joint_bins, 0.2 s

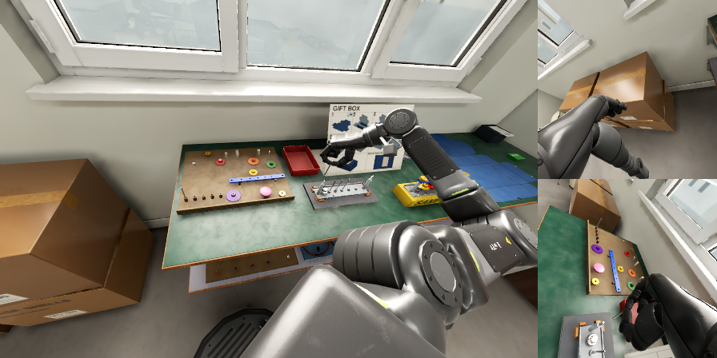R joints 124 126 -98 106 108 -75 -44, 262 -559 166, 9 4 -100, 91 40 10, 0, tips 18 38 106, 19 52 108, 7 44 63, -10 42 56, -22 42 51. L joints 111 66 -84 128 72 -83 63, 450 241 248, 0 0 -100, -100 0 0, 96, tips 15 12 123, 21 -106 124, 4 -106 125, -13 -107 122, -28 -104 102. Torso joints 195. Base. Head -46 41. Camera 121 -61 559, 42 -54 -73, -71 -70 10

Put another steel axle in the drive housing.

132 130 137 99 132 105 102 0 128 128 128 128 128 128 128 128 128 128 128 128 128 128 128 127 128 127 128 127 129 128 255 128 128 128 128 128 128 128 128 128 128 128 128 128 128 128 129 128 128 128 128 128
